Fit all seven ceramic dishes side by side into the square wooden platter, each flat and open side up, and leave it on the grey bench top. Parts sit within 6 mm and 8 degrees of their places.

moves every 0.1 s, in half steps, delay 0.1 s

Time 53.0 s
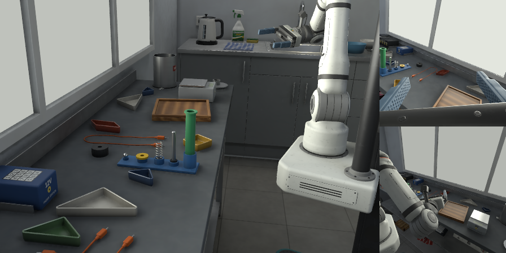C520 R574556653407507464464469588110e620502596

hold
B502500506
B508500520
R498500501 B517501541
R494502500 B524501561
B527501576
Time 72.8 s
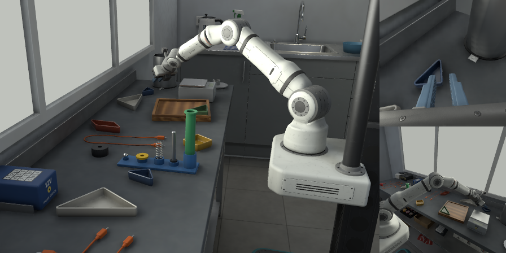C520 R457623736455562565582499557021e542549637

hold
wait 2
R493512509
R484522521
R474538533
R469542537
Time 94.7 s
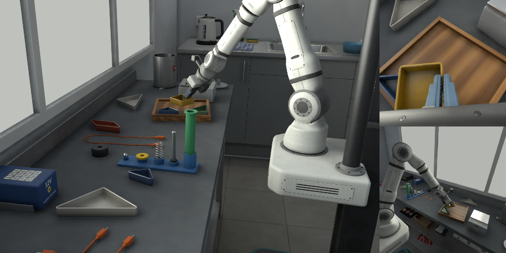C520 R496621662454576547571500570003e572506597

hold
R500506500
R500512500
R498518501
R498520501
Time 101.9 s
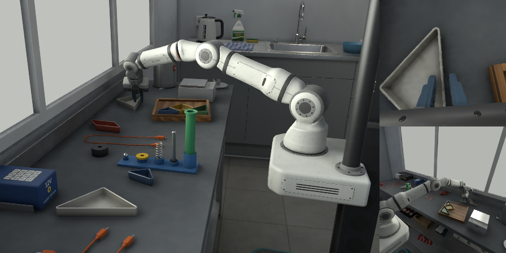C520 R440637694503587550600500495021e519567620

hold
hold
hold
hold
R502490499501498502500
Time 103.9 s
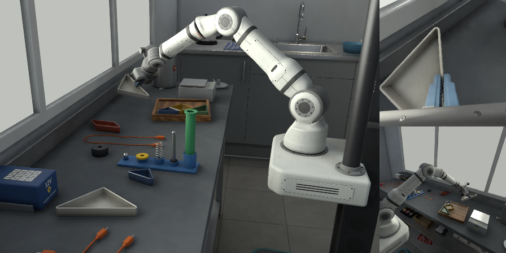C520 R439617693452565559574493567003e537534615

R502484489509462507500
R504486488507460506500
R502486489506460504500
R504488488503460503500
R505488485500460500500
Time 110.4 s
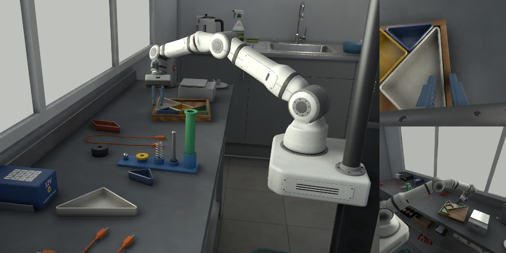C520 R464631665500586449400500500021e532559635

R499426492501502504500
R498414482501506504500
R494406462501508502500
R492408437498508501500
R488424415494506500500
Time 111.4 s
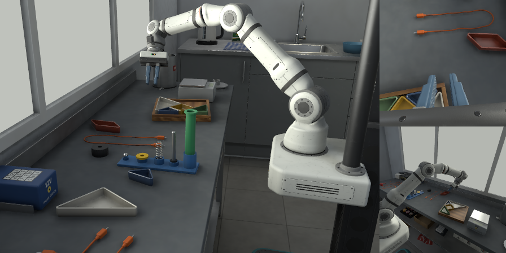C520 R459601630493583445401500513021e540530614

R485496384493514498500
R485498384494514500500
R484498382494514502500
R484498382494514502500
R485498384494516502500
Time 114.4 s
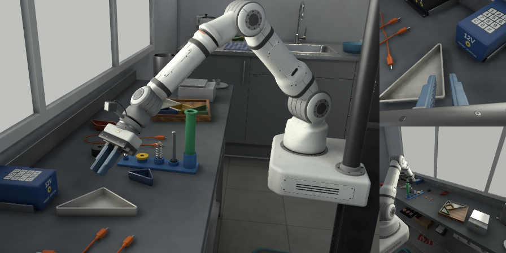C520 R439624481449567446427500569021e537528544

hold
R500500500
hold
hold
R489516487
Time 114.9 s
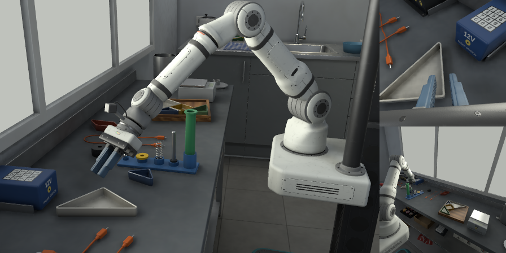C520 R439624481449567446427500569021e537528544

R475534473
R468552465
R471552468
R484540478
R491526486
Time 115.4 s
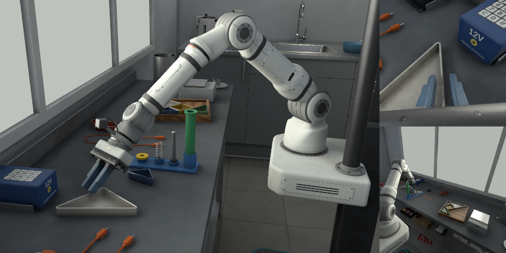C520 R433634474449567446427500569021e530538539

R496512495500500500500
hold
hold
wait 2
R500498500500500500479
hold
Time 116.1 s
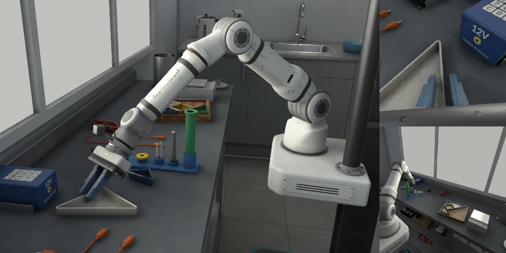C520 R433636474449567446427500569021e529539539

hold
hold
hold
hold
R500498500
R503480501501502502500
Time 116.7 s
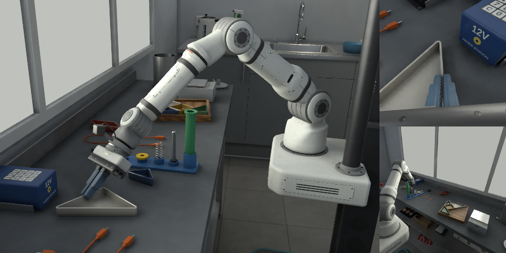C520 R433636474449567446427500569003e529539539

R503456503499504503500
R502426506496508506500
R499408515494514507500
R502398529494522507500
R508394544494528507500
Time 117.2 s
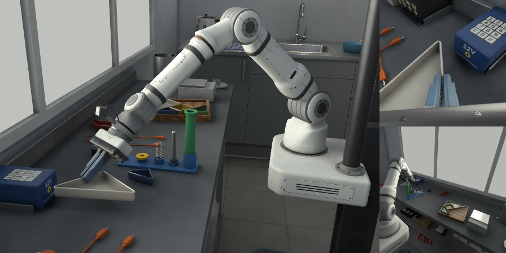C520 R433618477441563449434499575003e537529542

R515406563495532504500
R518424577496536500500
R521444586497540497500
R522460590497540497500
R522476590499540496500
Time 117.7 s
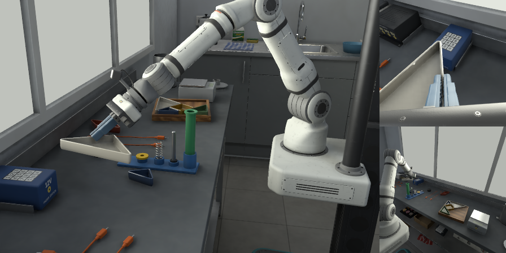C520 R437600496427561468461501592003e551515549

R522486590500540496500
R524494587500540494500
R525498587500540494500
R524500587500540496500
R523500585500540496500
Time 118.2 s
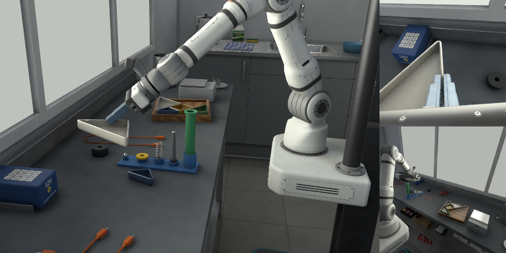C520 R443598518423564495494502600003e559510554

R522502583499540496500
R524502583499542496500
R524500583501542497500
R525500580501540497500
R525500578499540498500
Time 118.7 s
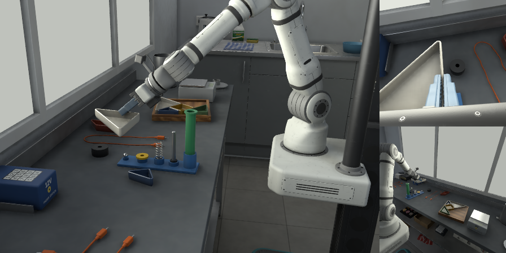C520 R449599539428566522530501596003e562508557

R525500578499540498500
R525500580499540498500
R525500578501540497500
R526500578499540498500
R526500576500540500500
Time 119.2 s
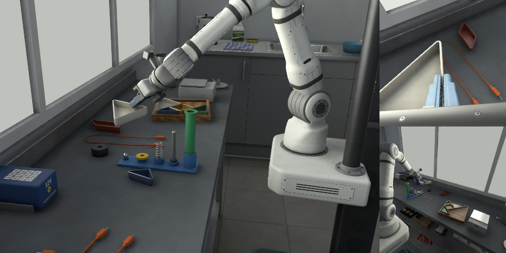C520 R455599559441567545561500580003e563507560

R526498578500540500500
R526498578500540500500
R528500575500540500500
R528500575502540499500
R528498575502540499500
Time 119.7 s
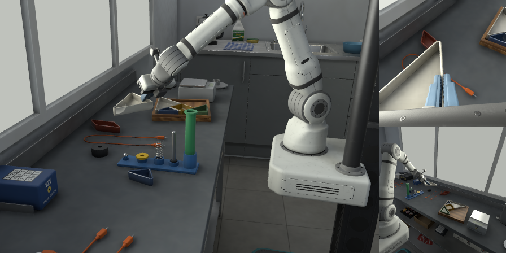C520 R462599578461567562584499554003e560508563

R528498577500540500500
R530498576500540500500
R530498576500540500500
R530498576500540500500
R531498578500540500500
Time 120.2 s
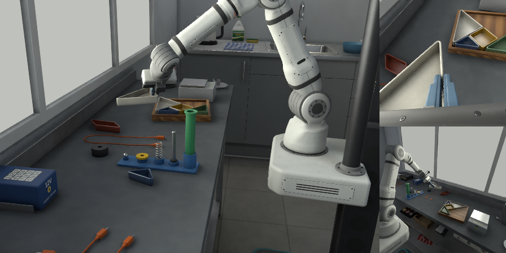C520 R469599598485568572598499521003e556510567

R531498578502538499500
R531498578503538501500
R532500580501540502500
R532498582501540502500
R532500582501540502500
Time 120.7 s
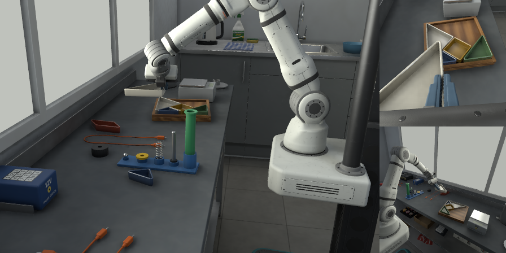C520 R477599618511567573599499487003e551512574

R533502584503540501500
R534506586501540504500
R535510589501538504500
R536516591501538504500
R536526593501538502500
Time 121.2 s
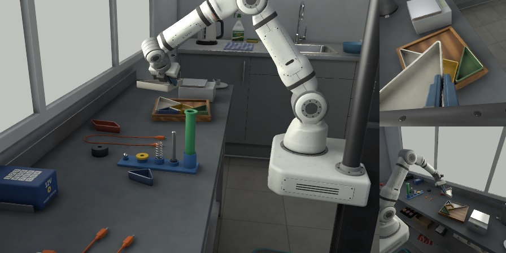C520 R486601640534567566589501454003e546516585

R533544590501538502500
R530560583501534502500
R524568559502526499500
R516568537499518498500
R509556518499512498500
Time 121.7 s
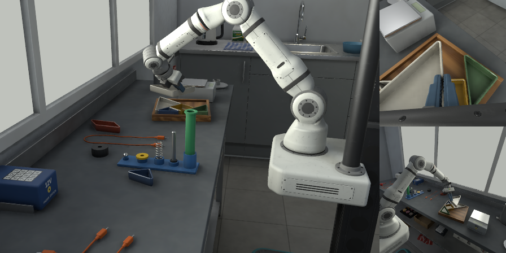C520 R492616658550567554573500432003e537526598

R503540509499508498500
R501518502
hold
R502498499501500502500
hold
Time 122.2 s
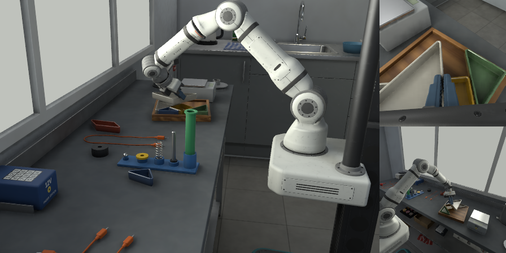C520 R493621659553567552571500429003e534530600

hold
R513500523
R526500548
R535502562503500501500
R533500556
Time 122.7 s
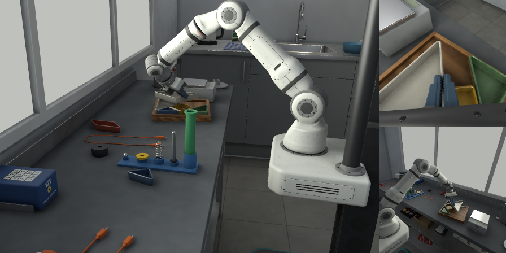C520 R497622667553567552570500429003e536529604

R527500545
R523500539502500499500
R517502528
R512500521
R507500512
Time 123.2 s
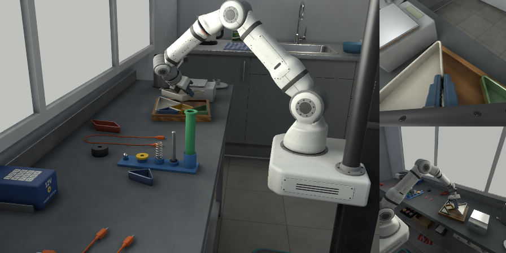C520 R502622676553566553570501429003e538529608

R505502507
R501508502
R503516501
R500522500
R500522500
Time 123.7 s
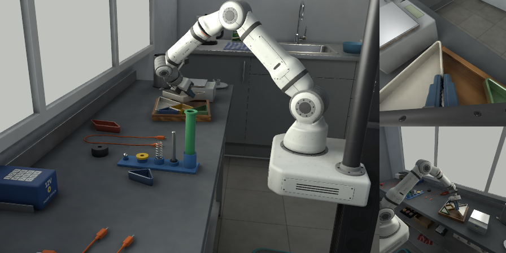C520 R503626677553566553570500429003e537530610

R500522500
R500520500
R494516502
R489512504
R491508503
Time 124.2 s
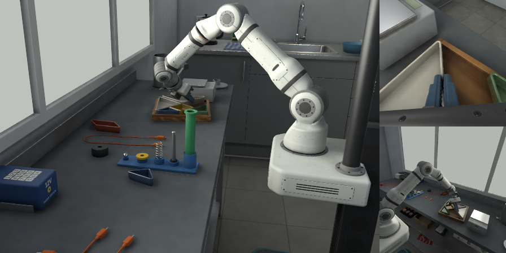C520 R502630677553566553570501429003e535533611

R496506501
R500502500
hold
hold
R500504500500500500518
hold
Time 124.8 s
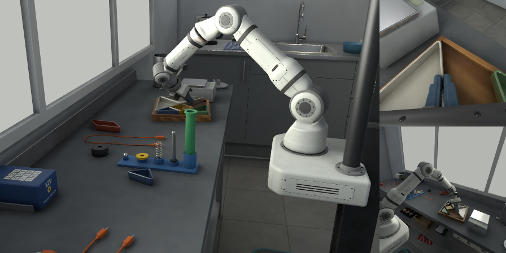C520 R501631677553566553571501429003e535534611

hold
hold
hold
hold
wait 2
R502478499
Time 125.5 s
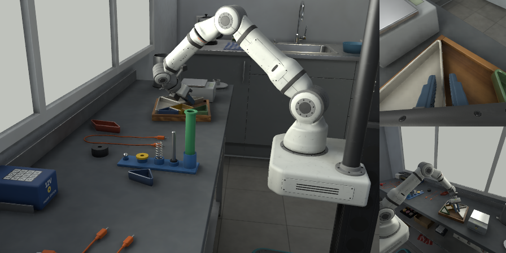C520 R501632677553566553571501429021e534534611

R502454499500498500500
R499426496500494504500
R497410491500492506500
R494396477500488506500
R491394463500484504500
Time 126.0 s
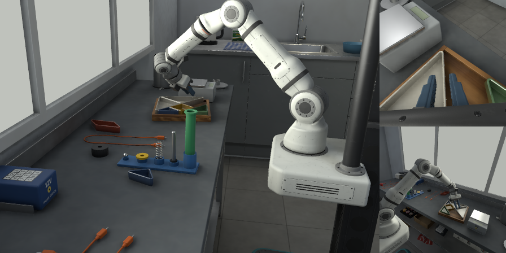C520 R501616676549568555573503432021e543524605

R486402443500480504500
R484416427497478503500
R479434410494472502500
R477450398494470500500
R474470390491468499500
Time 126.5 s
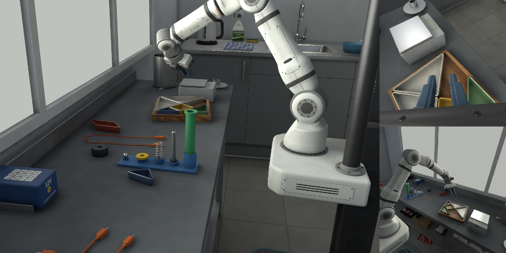C520 R497595659534571562586504448021e556511591

R473484386489468500500
R474496384489466500500
R474500384489466500500
R474502382489466498500
R472502384489466500500
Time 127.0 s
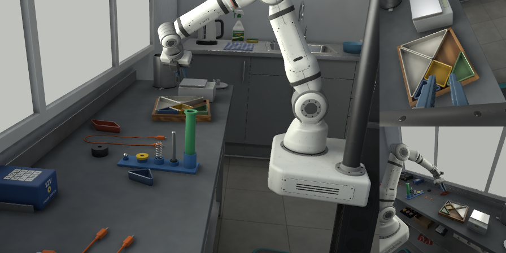C520 R490592630516576563597500475021e564506579

R474502382489466500500
R474502382487466500500
R474502382489464500500
R472502383489464500500
R473502380489466500500
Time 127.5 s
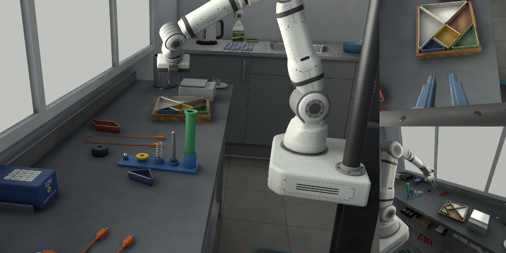C520 R484592600498581559600499506021e569504571

R473502380489466500500
R473502380491464499500
R475500381491464499500
R475500381491466499500
R474502382491468499500
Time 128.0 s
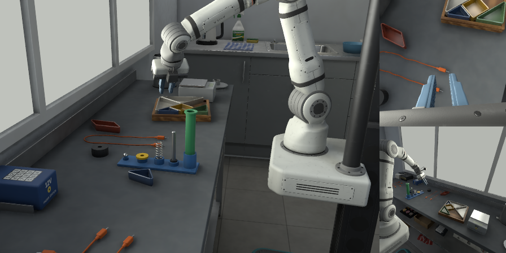C520 R478592570482585549593499536021e570504564

R475502379493468498500
R475502379493466498500
R475502379491466499500
R475508379492468501500
R475516381492470501500
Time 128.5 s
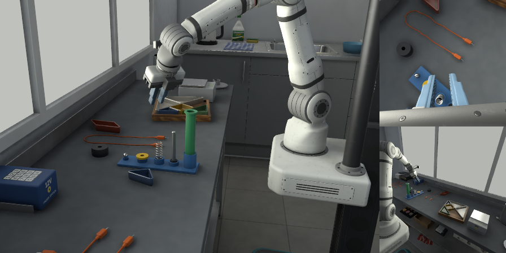C520 R472593539471588537579501561021e566507555

R476526383492470501500
R478540389493470498500
R479554397493472498500
R482576411496476495500
R486588428497478492500
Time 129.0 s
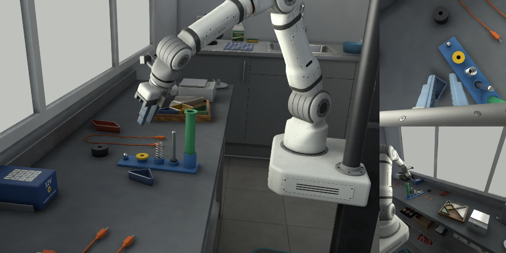C520 R466603511464590524562504578021e557514544

R493592451499484492500
R497582474499488492500
R500564489500492494500
R499544496500494496500
R500522500
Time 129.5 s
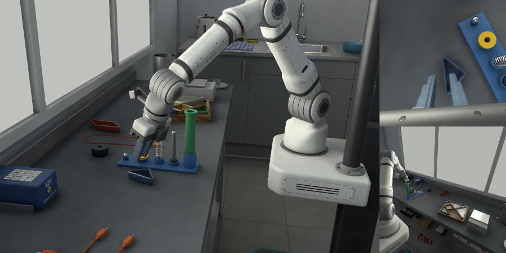C520 R465623502467593519552501585021e549521537

hold
R500500500
hold
hold
R500518504
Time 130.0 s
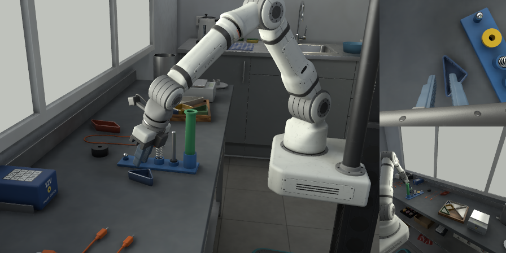C520 R465625502468593519552500586021e549522537

R498538507
R496552508
R496550506
R498540505
R499526503
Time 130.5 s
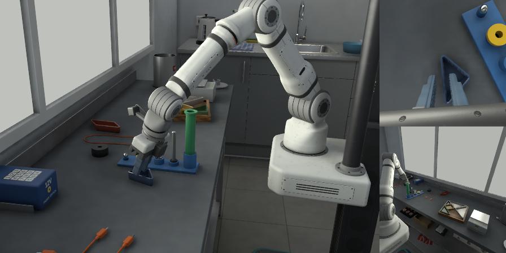C520 R464634503468593519552500586021e545525535

R500512500
hold
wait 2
R500498500500498500479
hold
hold
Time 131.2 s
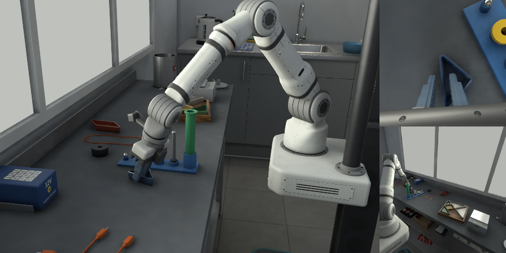C520 R464637503468593519551500586016e544526535

hold
hold
hold
R500488500
R501468502499500503500
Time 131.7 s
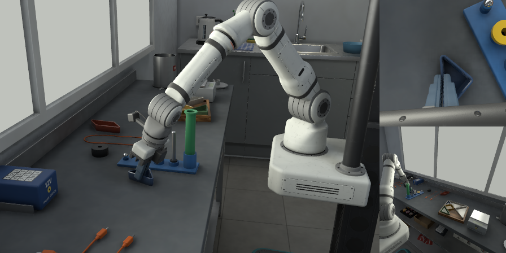C520 R464636504468593519551500586003e545526535

R501440502500498504500
R501418502499494509500
R498398505501490515500
R498386511501486519500
R501382519502482523500
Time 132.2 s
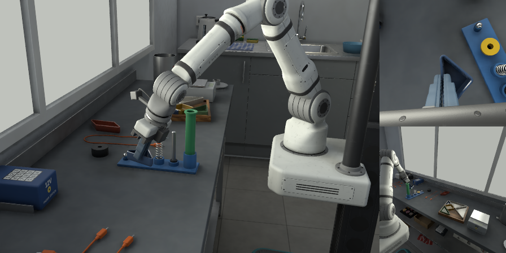C520 R464615505458589516545505589003e555516542

R501384527503478526500
R504390539507476530500
R505396549507474530500
R509408559507474530500
R511420571507474530500
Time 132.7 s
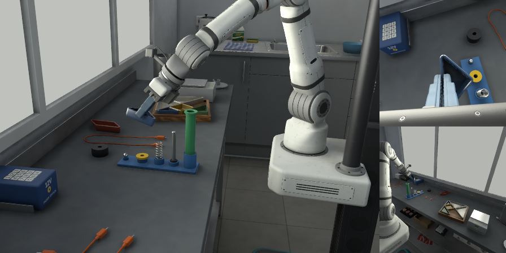C520 R464588515435575508523510597003e574504556

R515438582508472529500
R518452589510470526500
R520468595510468522500
R523480598509468518500
R522492588509472512500
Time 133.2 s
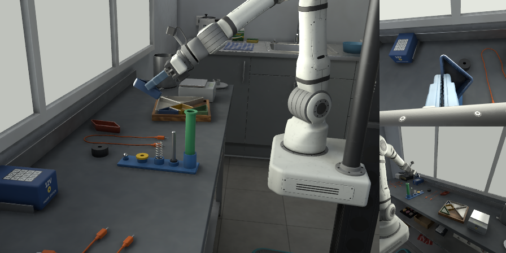C520 R469577537420559492494505600003e593499571

R520500565508478505500
R511502543507484502500
R506502528503490503500
R504498516
hold
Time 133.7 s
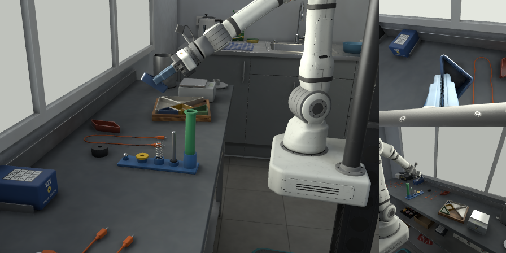C520 R472577548419557484481501598003e599499573

hold
R499500503
R502502518502496499500
R510506539502490499500
R517510564502486499500
R524516583503482497500
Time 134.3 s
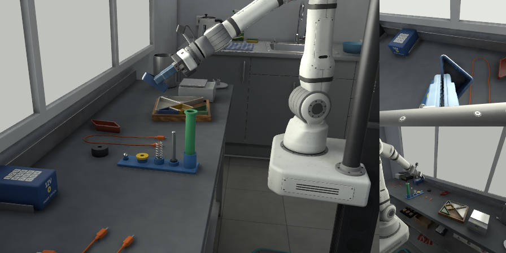C520 R473578553420557481477500597003e601499574

R527518597504476494500
R528520605505472492500
R529522607508470486500
R530522604510468486500
R531522602509466484500
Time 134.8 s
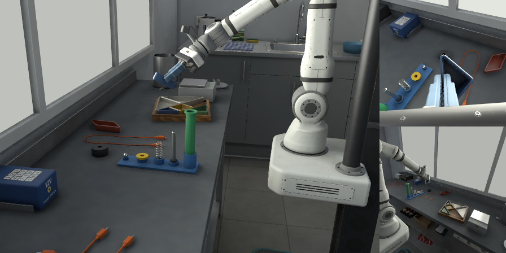C520 R480583578430563466455499590003e597499575

R532522599509464484500
R529520596512464485500
R528518592512464487500
R527518590512464487500
R526518588512464487500
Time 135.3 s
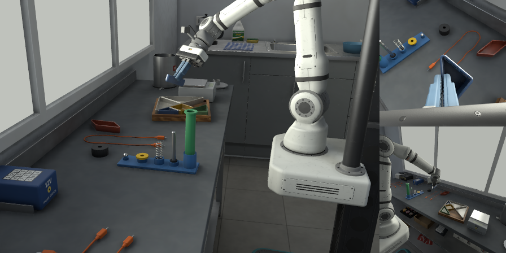C520 R488588602452574453430499571003e584501586

R525520591513462489500
R525520591514462491500
R526522595514462493500
R526526595517464494500
R527530597517464494500
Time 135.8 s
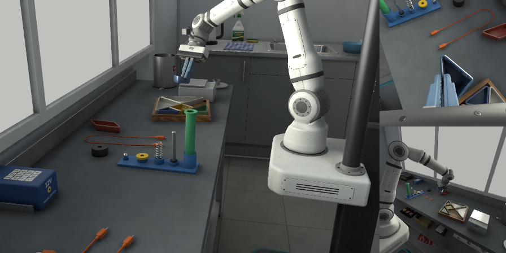C520 R495593626474583450411499545003e573506600

R528538598517464494500
R526546599516464496500
R526556599516464496500
R524564594516468496500
R523572585514472497500
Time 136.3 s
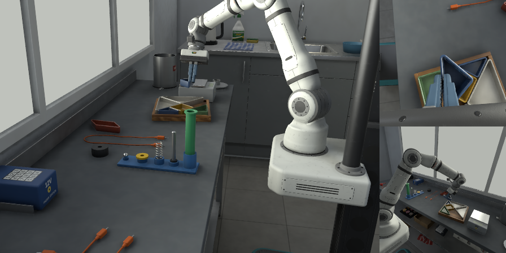C520 R502604651493590457401499515003e564516615

R517574570510478498500
R513570553508484499500
R508554533
R505536519503496501500
R501518508
